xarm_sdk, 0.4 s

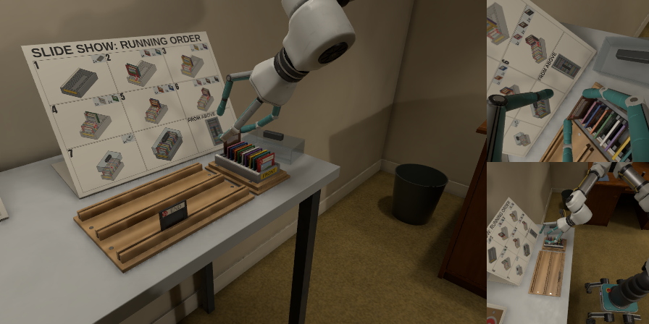R 630 -224 97, 72 -3 -69, -69 3 -72, 56, tips 0 -34 200, 30 18 199, -30 17 199. Base. Camera 153 262 350, 60 -67 -45, -75 -67 0
arm.set_servo_cartesian([630.1, -224.4, 97.0, -133.8, 0.1, -92.7])
arm.set_gripper_position(273)
arm.move_thumb(0.0, -34.2, 199.6)
arm.move_index(30.1, 17.6, 199.2)
arm.move_middle(-30.0, 16.9, 199.3)
base.move(0.0, 0.0, 0.0)

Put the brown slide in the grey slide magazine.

arm.set_servo_cartesian([630.1, -224.3, 80.6, -133.5, -0.2, -92.2])
arm.set_gripper_position(200)
arm.move_thumb(0.0, -34.7, 198.9)
arm.move_index(26.2, 17.3, 199.0)
arm.move_middle(-27.6, 17.2, 199.1)
base.move(0.0, -0.1, 0.0)
